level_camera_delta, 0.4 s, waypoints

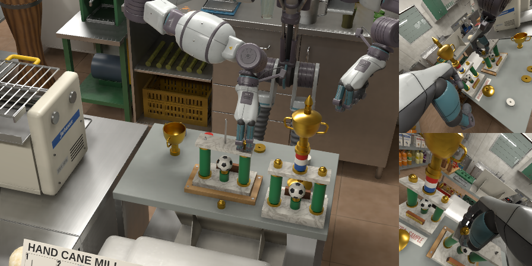R 150 1077 1455, -1 100 0, -26 -1 -97, 29, tips 21 35 153, 33 84 155, 8 84 154. L 462 989 1510, 1 100 0, 72 -1 69, 29, tips 24 -24 133, 24 -92 135, 9 -54 93. Base. Camera 1273, 0 58 81, 100 0 0

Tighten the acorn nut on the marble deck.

R497500499501435500498t499500500i500499499m501498500 L500500500500500500501t500501500i500500500m500500500 B500500500
